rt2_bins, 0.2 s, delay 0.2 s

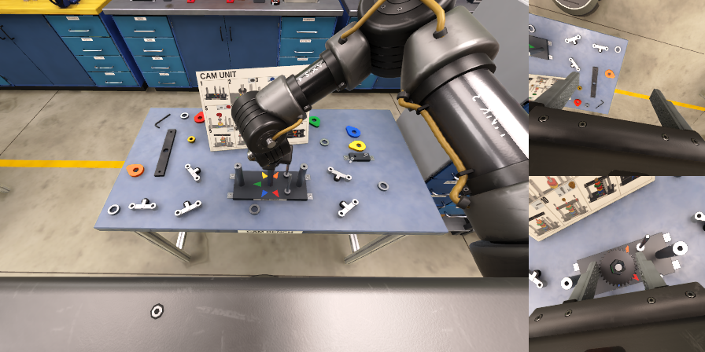R 508 -20 1026, 51 -6 -86, -12 -99 0, 57. L 379 518 1389, 0 0 -100, 0 100 0, 110. Base. Head 0 57. Camera 120 1 1526, 54 0 -84, 0 -100 0

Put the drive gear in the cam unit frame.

0 128 128 105 128 128 128 146 128 128 128 128 128 128 0 128 128 128 128 128
